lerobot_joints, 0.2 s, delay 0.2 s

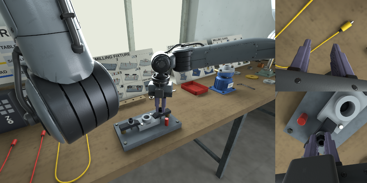R joints -20 19 -40 114 -16 -86 -79, 190 -78 81, -1 0 -100, 65 76 0, 16. L joints -16 -8 18 111 -35 -94 -126, 318 282 112, 0 0 -100, 63 -78 0, 40. Torso joints 639. Base. Camera -206 190 414, 82 -34 -46, -42 -91 -7
{"right_j1.pos": -20.1, "right_j2.pos": 19.2, "right_j3.pos": -40.0, "right_j4.pos": 113.5, "right_j5.pos": -16.4, "right_j6.pos": -86.0, "right_j7.pos": -79.2, "right_grip.pos": 17, "left_j1.pos": -15.9, "left_j2.pos": -8.2, "left_j3.pos": 18.2, "left_j4.pos": 111.0, "left_j5.pos": -35.2, "left_j6.pos": -94.3, "left_j7.pos": -125.5, "left_grip.pos": 42, "t1.pos": 638.7, "forward.pos": 0.0, "left.pos": 0.0, "turn_left.pos": 0.0}

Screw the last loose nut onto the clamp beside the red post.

{"right_j1.pos": -20.0, "right_j2.pos": 20.3, "right_j3.pos": -45.2, "right_j4.pos": 113.9, "right_j5.pos": 6.8, "right_j6.pos": -85.6, "right_j7.pos": -44.9, "right_grip.pos": 0, "left_j1.pos": -15.9, "left_j2.pos": -8.2, "left_j3.pos": 18.1, "left_j4.pos": 111.0, "left_j5.pos": -35.1, "left_j6.pos": -94.3, "left_j7.pos": -125.5, "left_grip.pos": 42, "t1.pos": 638.7, "forward.pos": 0.0, "left.pos": -0.1, "turn_left.pos": 0.0}
